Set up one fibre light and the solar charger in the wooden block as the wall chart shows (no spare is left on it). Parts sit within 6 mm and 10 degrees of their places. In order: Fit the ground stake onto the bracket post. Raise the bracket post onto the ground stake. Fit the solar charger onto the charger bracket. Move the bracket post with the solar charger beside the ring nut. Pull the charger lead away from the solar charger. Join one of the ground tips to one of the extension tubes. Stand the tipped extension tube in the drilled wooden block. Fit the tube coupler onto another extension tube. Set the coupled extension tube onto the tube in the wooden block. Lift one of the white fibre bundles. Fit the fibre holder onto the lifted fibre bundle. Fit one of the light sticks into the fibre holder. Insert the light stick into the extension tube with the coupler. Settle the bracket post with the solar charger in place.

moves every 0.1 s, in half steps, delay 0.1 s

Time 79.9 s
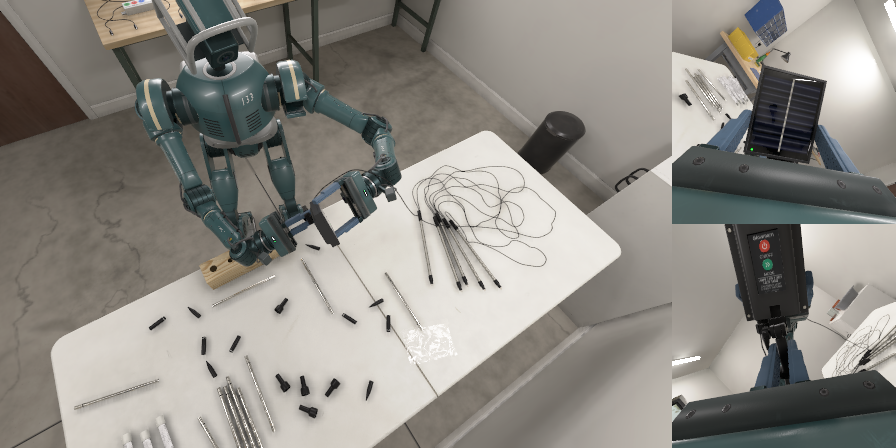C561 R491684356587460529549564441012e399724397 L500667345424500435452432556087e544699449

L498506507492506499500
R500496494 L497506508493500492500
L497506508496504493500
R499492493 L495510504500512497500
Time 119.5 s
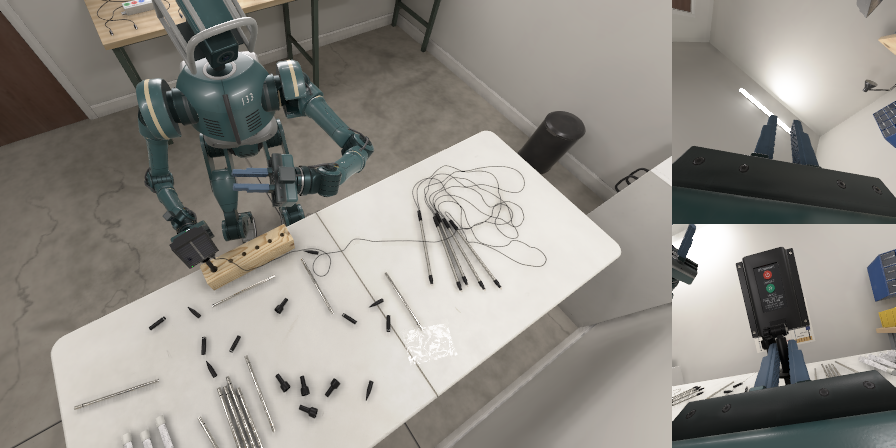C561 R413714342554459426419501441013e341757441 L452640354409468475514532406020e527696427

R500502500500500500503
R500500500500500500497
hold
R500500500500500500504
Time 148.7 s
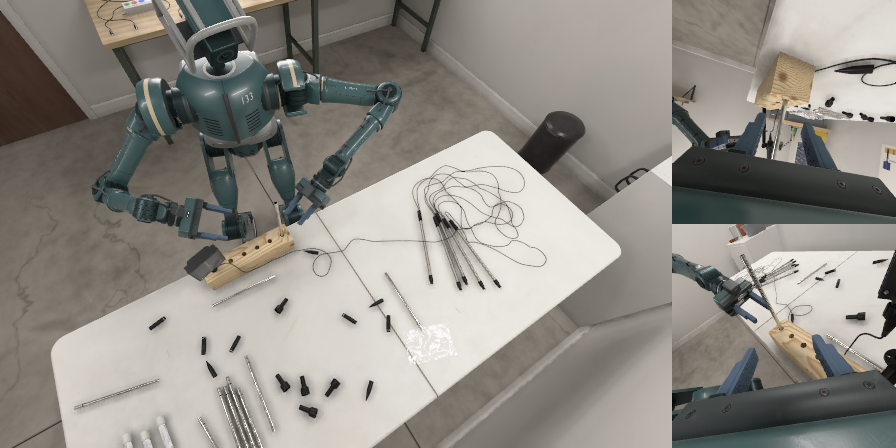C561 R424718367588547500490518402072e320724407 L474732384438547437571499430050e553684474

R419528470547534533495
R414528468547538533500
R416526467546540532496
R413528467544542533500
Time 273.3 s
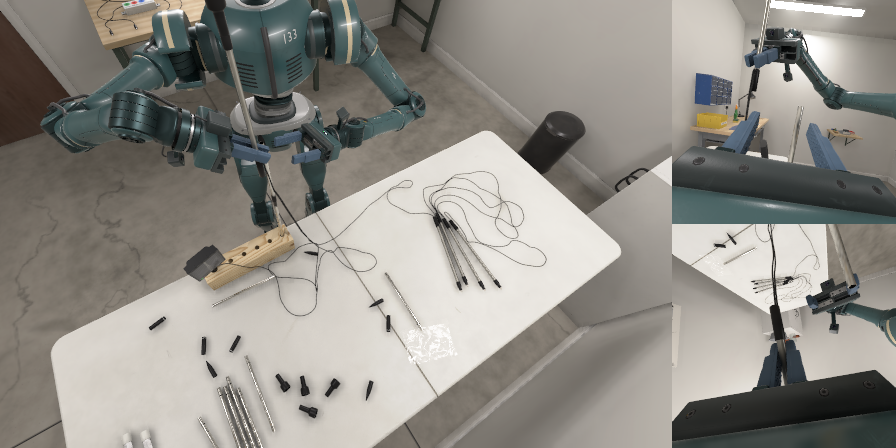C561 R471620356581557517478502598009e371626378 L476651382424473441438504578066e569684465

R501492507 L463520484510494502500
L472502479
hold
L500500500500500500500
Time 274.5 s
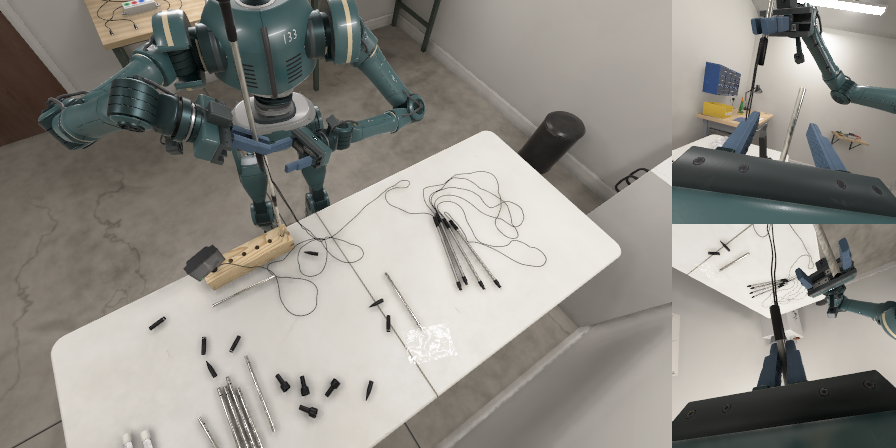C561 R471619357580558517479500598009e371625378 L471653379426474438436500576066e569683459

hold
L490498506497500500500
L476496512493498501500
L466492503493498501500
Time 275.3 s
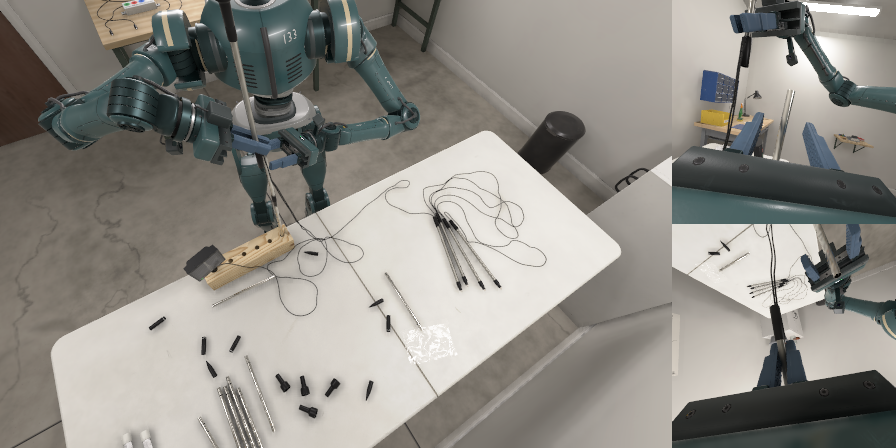C561 R471619357580558517479500598009e371625378 L461650377427470439435505576042e564684449

hold
hold
L502500499500500500466
hold
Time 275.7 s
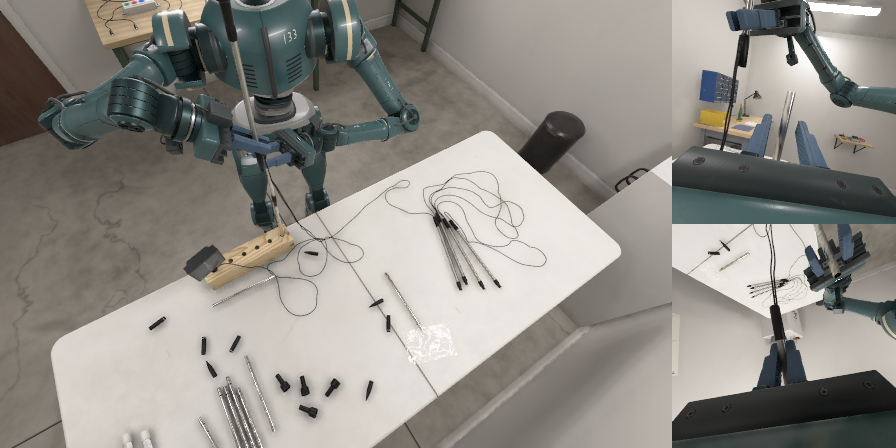C561 R471619357580558517479500598009e371625378 L461650376427470439435505575023e564683448

L500500500
hold
hold
hold
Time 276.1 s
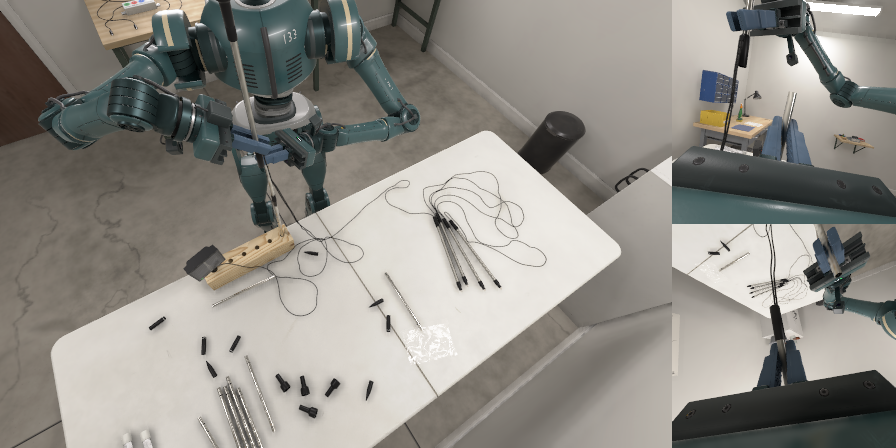C561 R471619357580558517479500598009e371625378 L461650376427470439435505575008e564683448

hold
R498508507503500500500
R499518517504500502500
R497522527505500503500
R496520535505500503500
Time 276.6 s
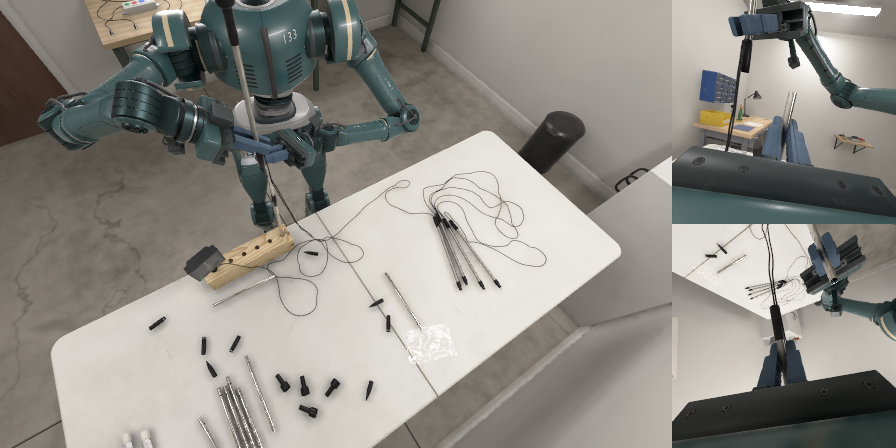C561 R471622362579558519479497598009e369627378 L461650376427470439435505575008e564683448

R494514545508500503500
R493506553508500503500
R493502553508500503500
R494500548507500505500
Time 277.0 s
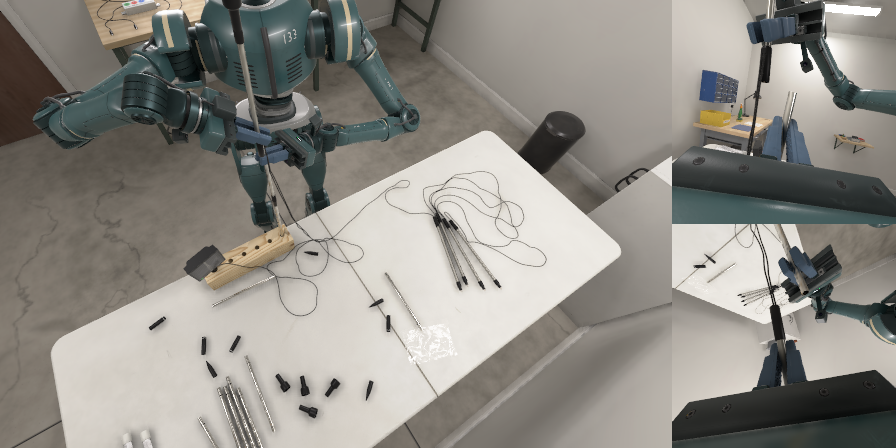C561 R470624372578559522479491597009e365627380 L461650377427470439435505576008e564683448

R494500536505500503500
R496502530504500502500
R499500517
R500500506
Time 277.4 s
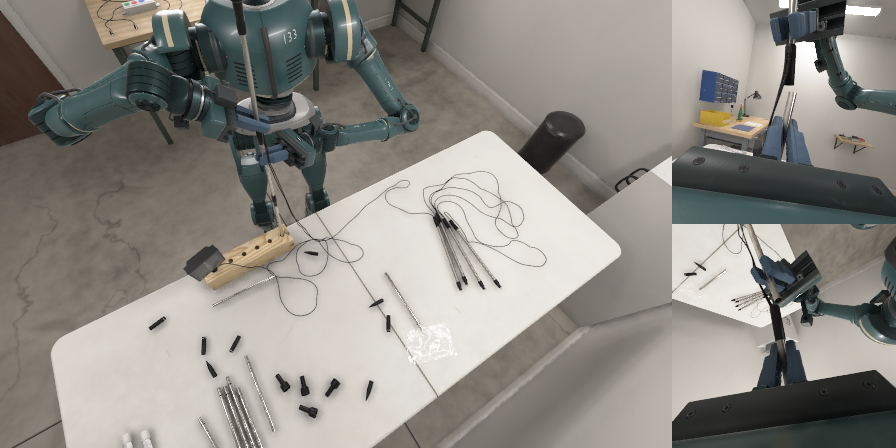C561 R469624378577559524479488597009e364627381 L461650376427470439435505575008e564683448

hold
hold
hold
hold
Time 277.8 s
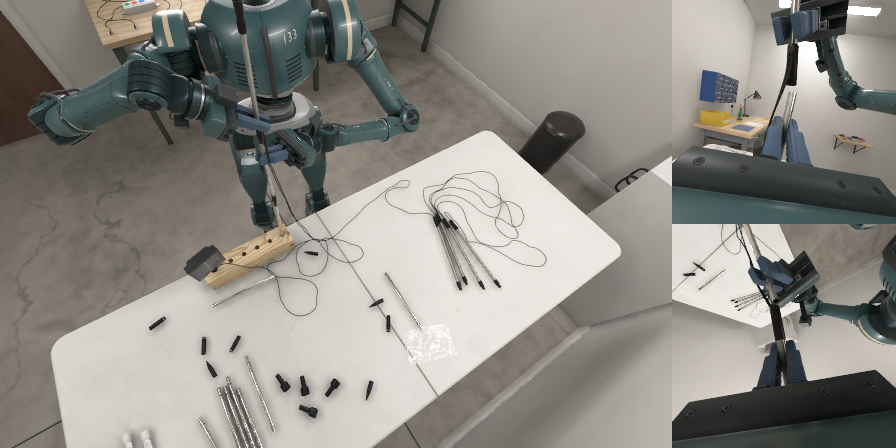C561 R469624378577559524479488597009e364627381 L461650376427470439435505575008e564683448

hold
hold
hold
hold
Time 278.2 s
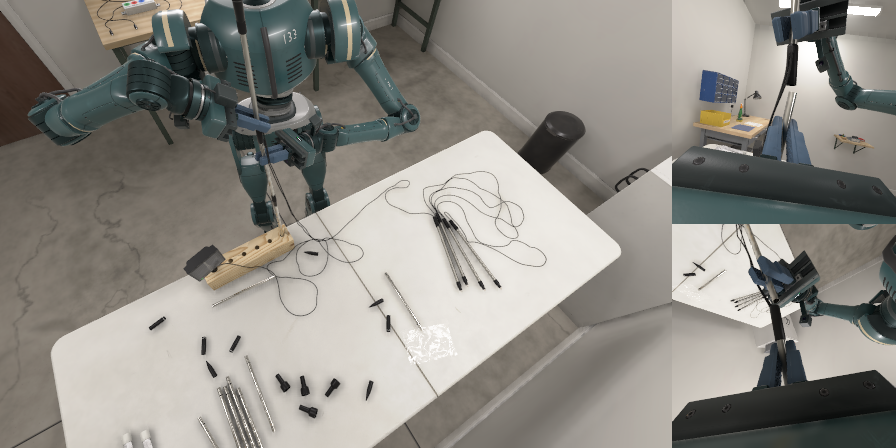C561 R469624377577559524479488597009e364627381 L461650376427470439435505575008e564683448

hold
hold
R500506503
R501512504
R500512503
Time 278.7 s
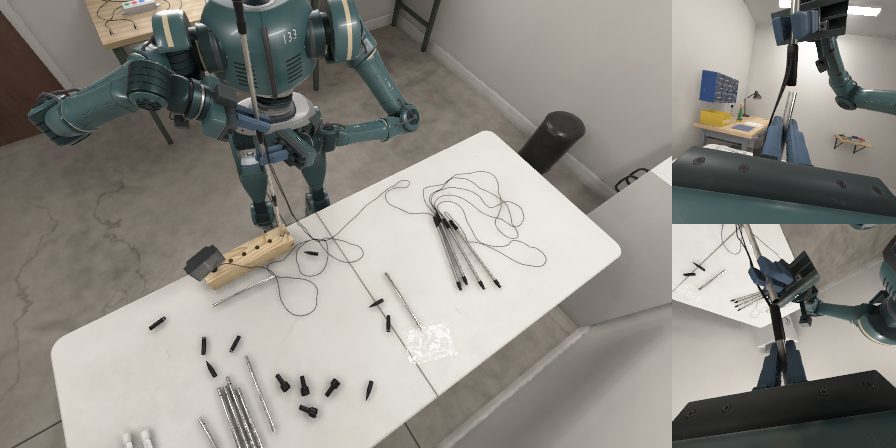C561 R469625378577560524479488597009e363627382 L461650376427470439435505575008e564683448

R498508501
R498506501
R498504504
R498504507
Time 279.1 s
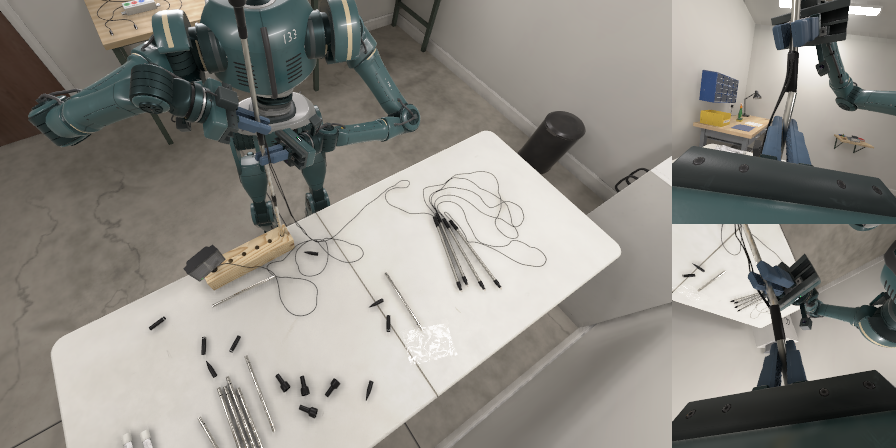C561 R469626378577559524479488597009e363628382 L461650377427470439435505576008e564684448

R498504507
R497504505501504502500
R498504504501510502500
R497504505501512502500
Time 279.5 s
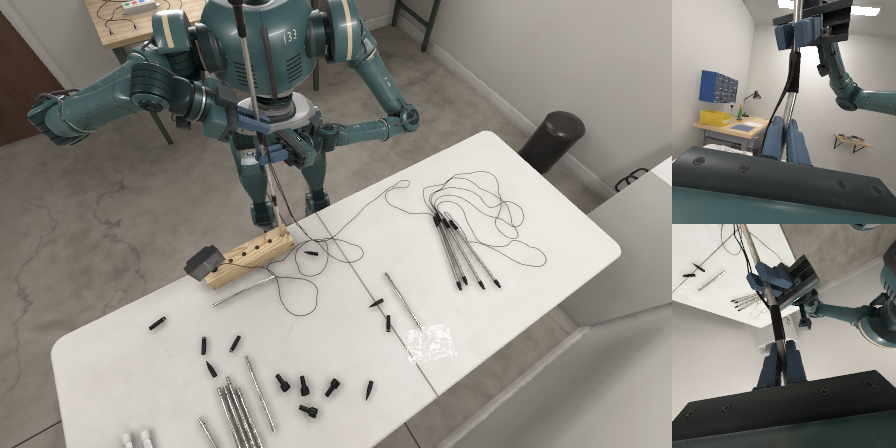C561 R468626379578559522482489598009e361627383 L461650377427470439435505576008e564684448

R498504507500510503500
R498504510496498501500
R498504513490488498500
R496502514488482495500
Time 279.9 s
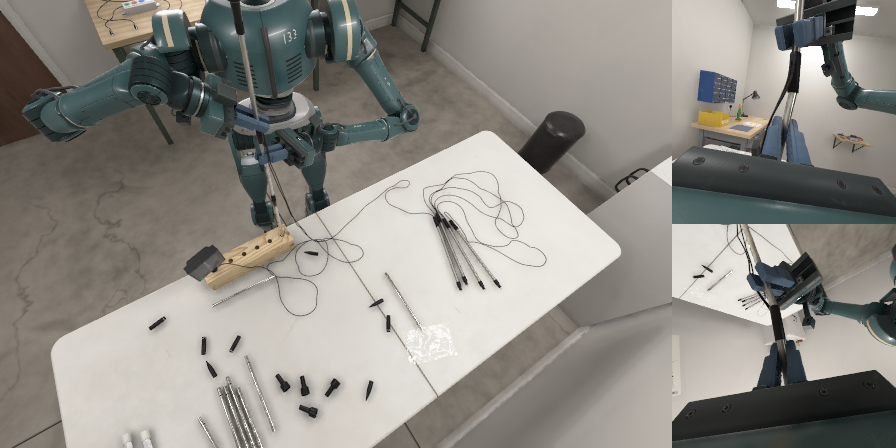C561 R468626380579559517484493599009e360627384 L460650377426470439435505576008e564684448

R495504512488478495500
R498504510490478498500
R500504506492482499500
R503504503494498502500
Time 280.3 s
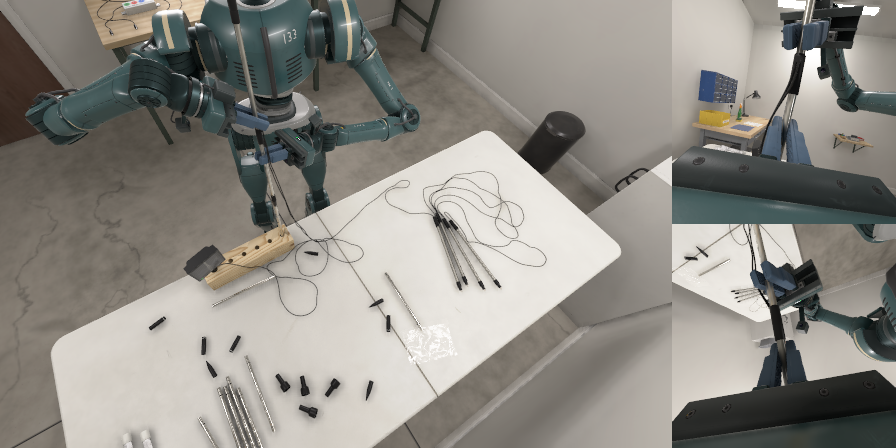C561 R468627381578558522471503596009e361629383 L461650377427470439435505576008e564683448

R502504499494514502500
R500502500493522498500
R496502498496522493500
R496502495501518492500
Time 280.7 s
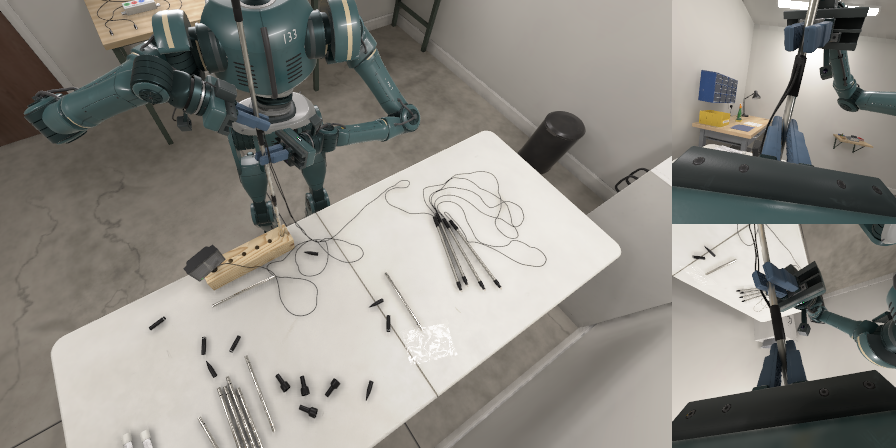C561 R468627381580558512479508598009e357628386 L461650377426470439435505576008e564684448

R498502494506512495500
R502504499504498502500
R503506503501486507500
R501504504501486507500
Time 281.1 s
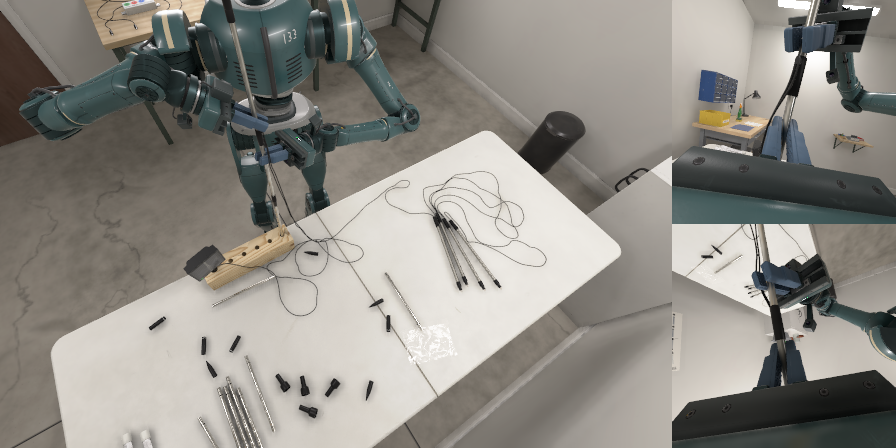C561 R468627381582556511483506598009e357629386 L461650377427470439435505576008e564683448

hold
R498500501
R498500501500500500500
R500502500500498500500
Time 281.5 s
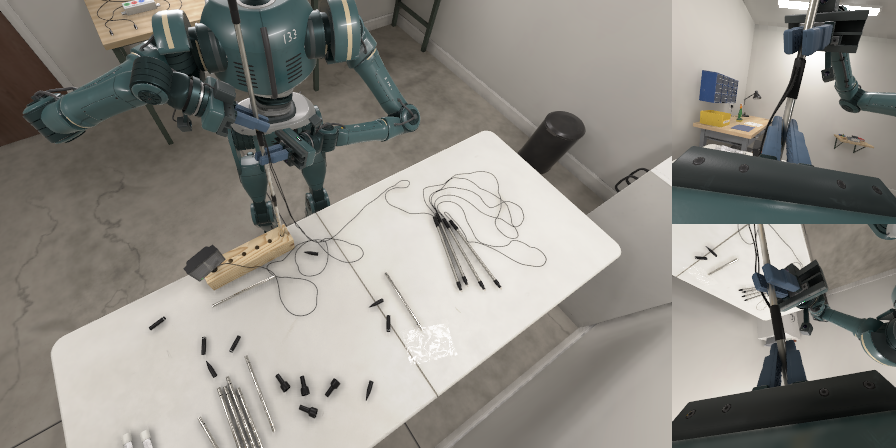C561 R468628381581558514479506597009e358629385 L461650377427470439435505576008e564683448

R501504502500488503500
R500508503498478504500
R500510500500486500500
R499512498500502497500
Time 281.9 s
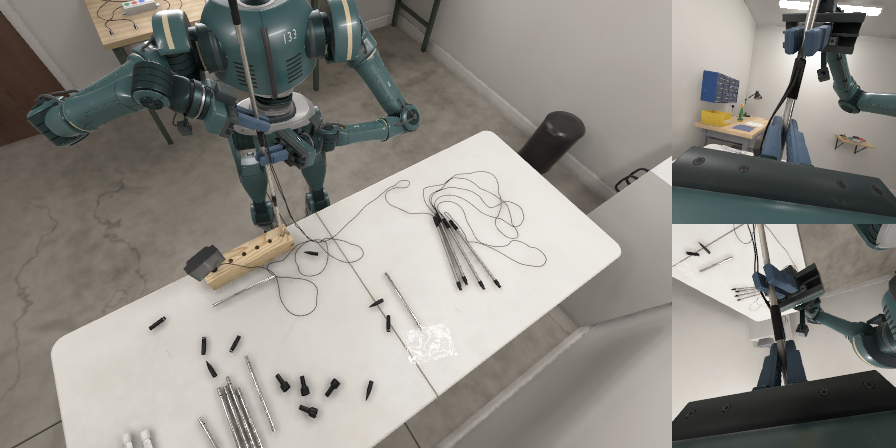C561 R468628381579558522470506595009e360630384 L461650377427470438434505575008e564683448

R500514494503522497500
R502514493504532499500
R502506493503528500500
R502506499503516503500
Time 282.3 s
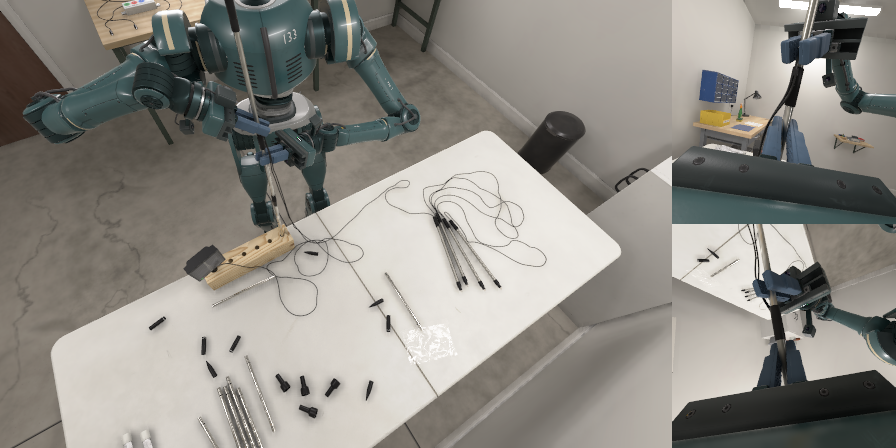C561 R468630380582557507488504599009e356629386 L461650377427470439435505576008e564683448

R501506502500494503500
R500508503498480501500
R500506503498482501500
hold
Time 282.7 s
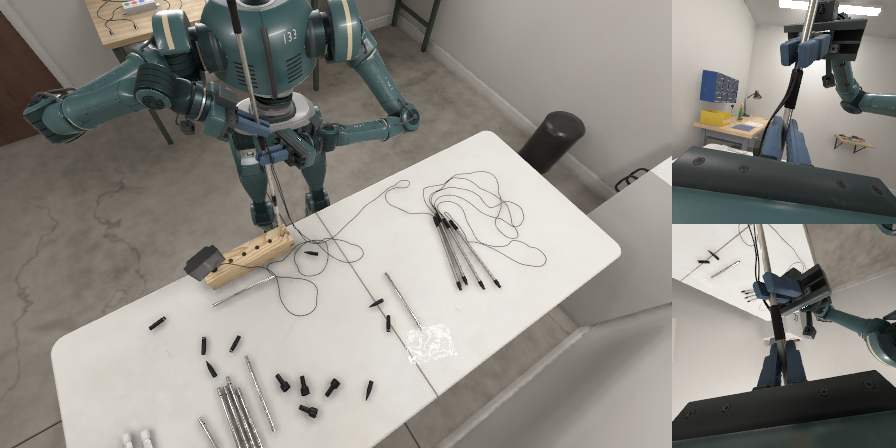C561 R468631380581557514479505598009e357630385 L461650376427470438434505575008e564683448

hold
R500508500501500502500
R500514497503500503500
R502518499500500503500
R500524500497500505500
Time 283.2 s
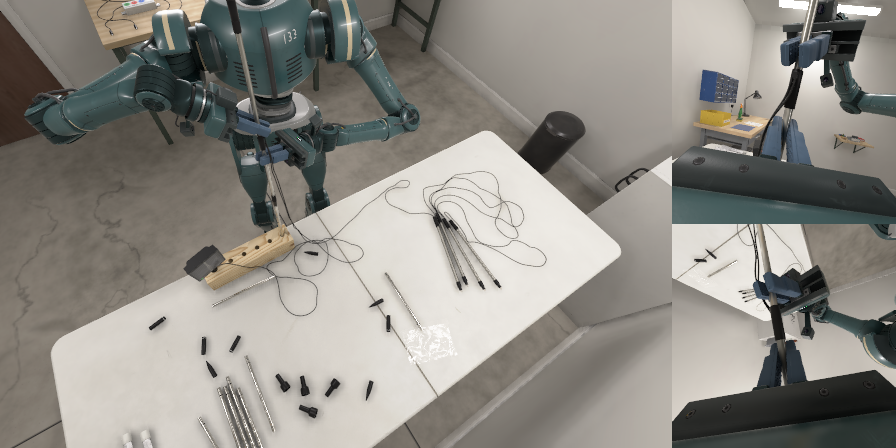C561 R468631380581557514479505598009e357630385 L461651377427470438434505575008e564683448

R499528498498498504500
R499534496
R500534494501500504500
R502534496
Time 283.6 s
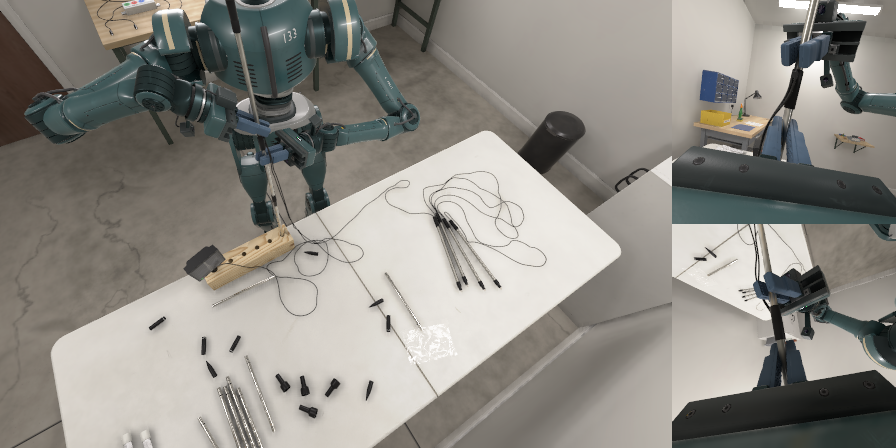C561 R468631381581557514479506598009e357631386 L461651377427471438434505575008e564683448

hold
R502532496
R502524496
R502514496
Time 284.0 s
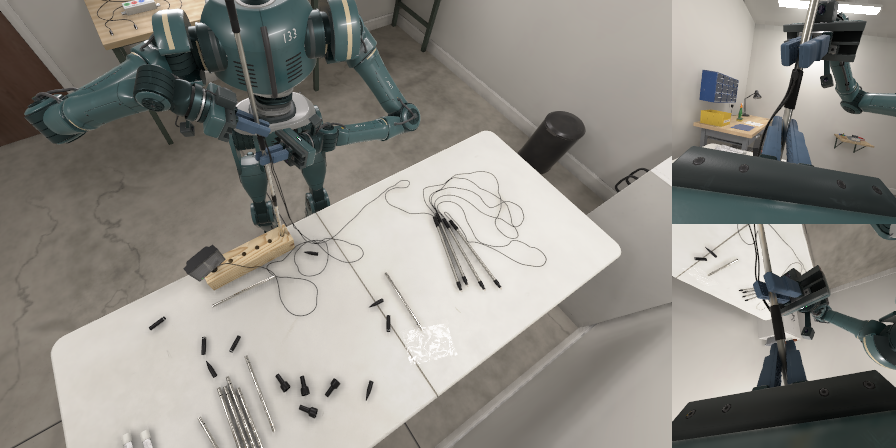C561 R468631381581557514479506598009e357631386 L461651377427470438435505575008e564683448

R502508499
R502504499501500502500
hold
R500504500
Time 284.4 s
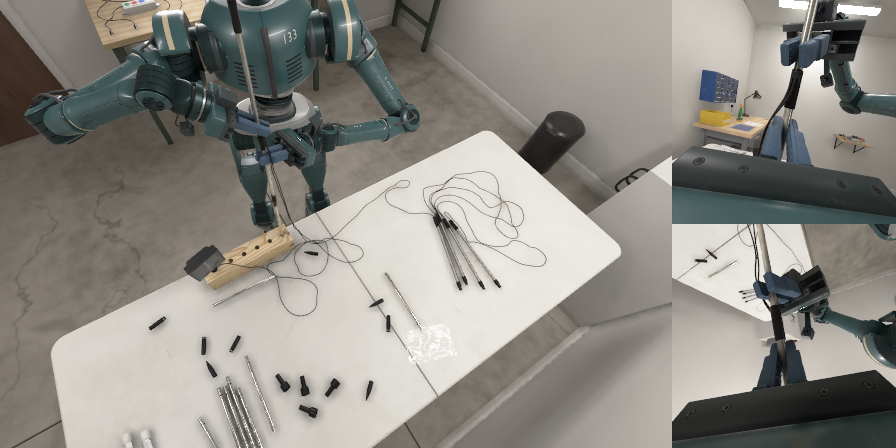C561 R468631380581558514479505598009e358630385 L461650377427470439435505576008e564683448

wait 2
R500500500
R500494500
R500492500
R501492502
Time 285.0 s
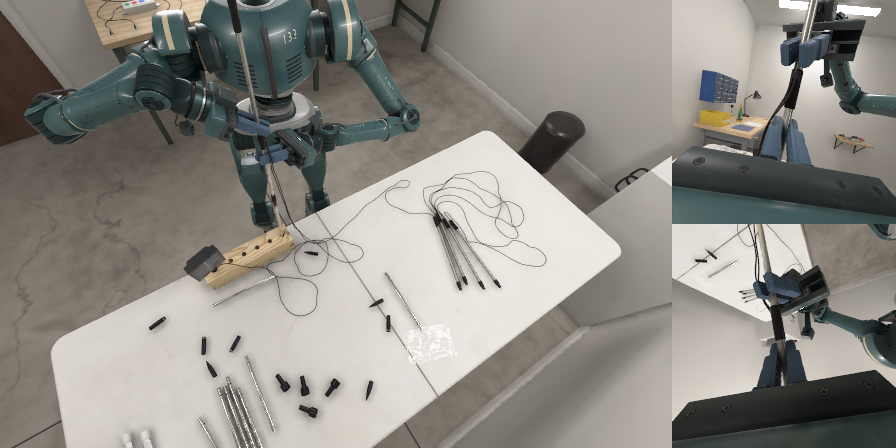C561 R468630380580558514479505598009e358630385 L461650377427470439435505575008e564683448

hold
hold
hold
R499512498501500502500
R499524498
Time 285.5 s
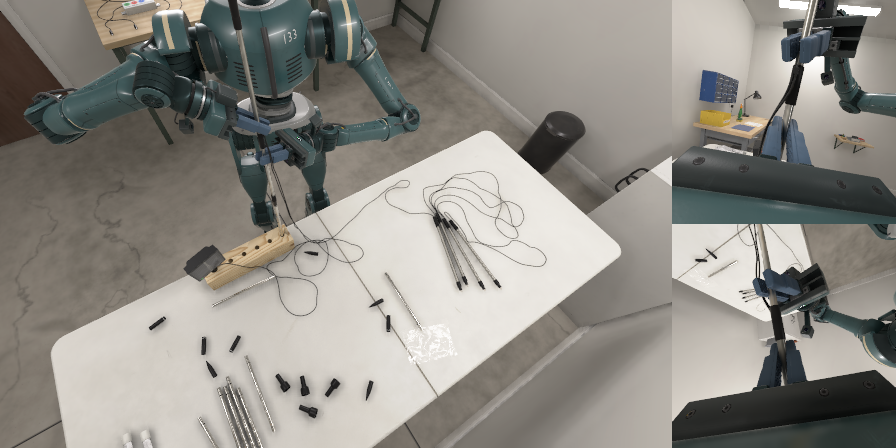C561 R468629381580558514479505598009e358630385 L461650377427470439435505575008e564683448

R499530498500500503500
R500530500497500505500
R499536498
R499542496501498504500
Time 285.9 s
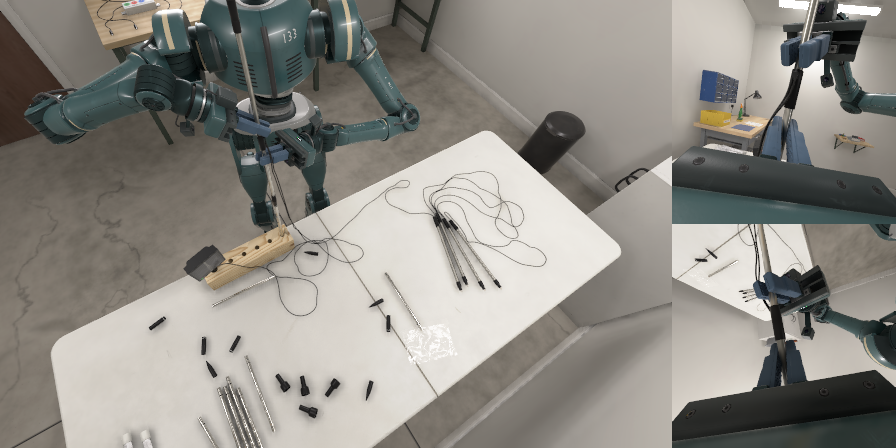C561 R468631381581558513480506598009e357630386 L461651377427470439435505575008e563684449

R500544494
R500544494501500507500
hold
R502542496
